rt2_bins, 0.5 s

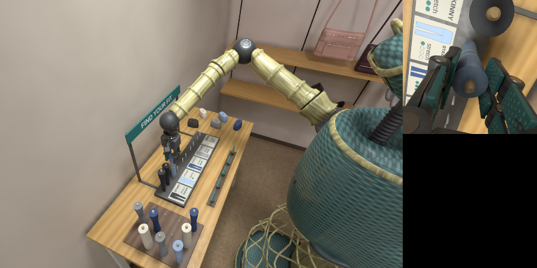R 750 -48 170, 0 0 -100, 100 -8 0, 34. Camera 413 579 963, 21 -71 -67, -95 -32 4

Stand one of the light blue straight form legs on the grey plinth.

0 128 128 124 128 128 128 221
